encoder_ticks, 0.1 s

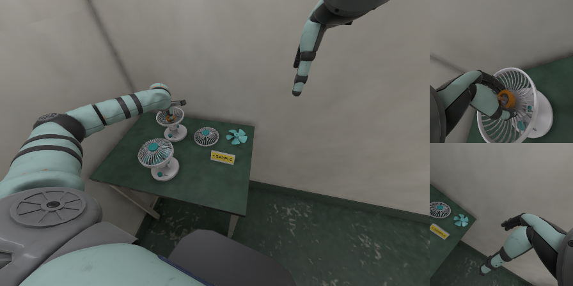R joints 142 50 -89 106 -108 97 -124, 405 -2 467, 0 0 -100, 100 0 0, 81, tips 13 -10 103, 18 89 104, 3 90 105. L joints 49 72 -49 88 69 -84 103, 555 462 117, 1 -1 -100, -70 -71 1, 44, tips 13 -10 105, 18 -67 105, 4 -67 105. Torso joints 272. Base. Camera 117 33 594, 58 26 -77, 37 -93 -4
3660,2612,1037,3259,818,3153,642,81,13,-10,103,18,89,104,3,90,105,2601,2866,1491,3052,2831,1090,3224,44,13,-10,105,18,-67,105,4,-67,105,272,0,0,2048

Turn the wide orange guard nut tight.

3659,2612,1037,3259,818,3153,642,81,13,-10,103,18,89,104,3,90,105,2658,2790,1472,2982,2902,841,3533,44,13,-11,105,18,-67,105,4,-68,105,272,0,0,2048
